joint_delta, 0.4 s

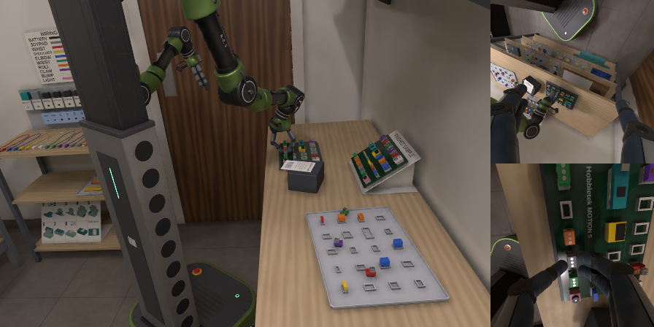R joints -1 15 63 26 -98 54, 513 -181 49, 6 -11 -99, 58 -80 12, 14, tips 0 -15 144, 12 16 146, -12 16 146. L joints 6 -3 130 0 -101 -132, 441 190 317, 0 -48 -88, 68 64 -36, 126, tips 0 75 145, 12 -74 147, -12 -74 147. Torso joints 801. Base. Camera -617 -991 679, 66 61 -44, 64 -76 -10

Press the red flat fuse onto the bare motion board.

R501498508500494502505t500497501i500501500m500502500 L500501501500498500500 T501 B500500500
